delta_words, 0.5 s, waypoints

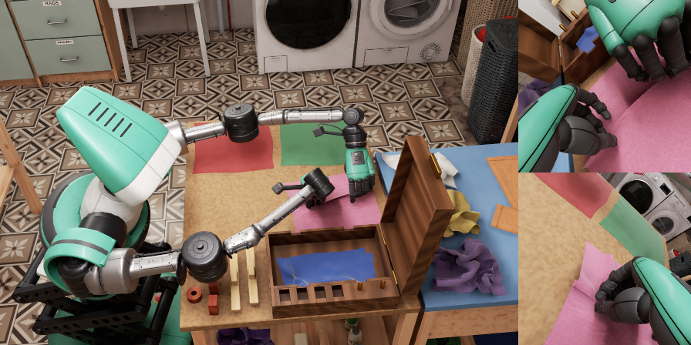R 94 1155 1055, 2 100 4, -5 -4 100, 0, tips 15 43 125, 21 57 125, 4 50 127, -13 47 122, -28 49 109. L 225 1154 1091, 5 100 -3, -4 4 100, 11, tips 14 -34 127, 21 -72 126, 4 -47 126, -13 -47 122, -28 -49 110. Base. Camera 1171, -3 70 72, 100 4 0

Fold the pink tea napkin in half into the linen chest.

R right 2 down 4 near 1 tipaway 0t504535483i499481493m501488494r500500500l500501500 L right 2 down 5 near 2 tipaway 0 close 10t505455482i499521495m501510494r500497500l500496500 B500500500
